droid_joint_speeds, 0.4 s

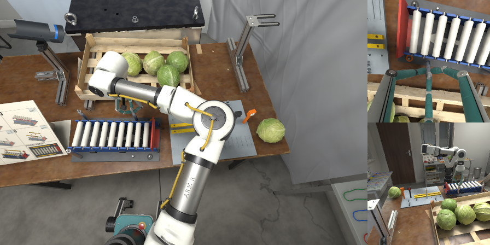R joints 112 26 -102 100 102 -81 0, 616 -32 133, 0 3 -100, 31 95 3, 9, tips 0 -12 198, 9 6 198, -9 5 198. Torso joints 254. Base. Camera 227 -263 868, 41 -2 -91, 3 -100 3

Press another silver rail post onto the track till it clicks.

[-0.01, 0.00, -0.01, 0.02, -0.04, 0.03, 0.02, 0.85, 0.000, 0.000, 0.000, 0.000, 0.000, 0.000, 0.000, 0.000, 0.000, 0.000, 0.000, 0.000, 0.000]
